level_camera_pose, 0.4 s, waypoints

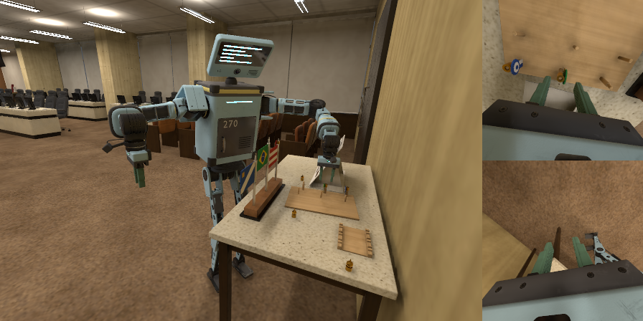R -357 329 754, 0 100 0, -59 0 81, 38. L 477 469 1161, 0 100 0, -94 0 35, 46. Base. Camera 568, 1 31 95, 100 -2 0
R411582439500600500441500581038 L619617540500600500406500535046 B500500500

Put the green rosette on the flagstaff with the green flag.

L620625540500600500406500534038
